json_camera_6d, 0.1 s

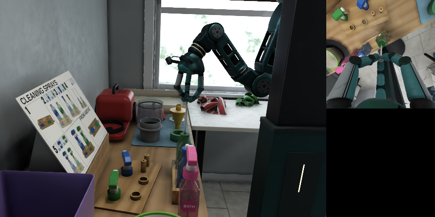R 86 -39 1042, -10 95 30, 87 -6 49, 9, tips 0 -12 151, 11 6 152, -11 7 152. Base. Camera 602, 3 -95 -30
{"arm": {"position": [0.086, -0.039, 1.042], "rotation": [-0.488, -0.312, 0.815, 0.867, -0.064, 0.495], "gripper": 0.009, "thumb": [0.000, -0.012, 0.151], "index": [0.011, 0.006, 0.152], "middle": [-0.011, 0.007, 0.152]}, "base": [0.000, 0.000, 0.000]}

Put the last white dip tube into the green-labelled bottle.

{"arm": {"position": [0.085, 0.002, 1.055], "rotation": [-0.488, -0.313, 0.815, 0.867, -0.061, 0.495], "gripper": 0.000, "thumb": [0.000, -0.003, 0.146], "index": [-0.001, -0.001, 0.144], "middle": [0.001, -0.001, 0.144]}, "base": [0.000, 0.000, 0.000]}
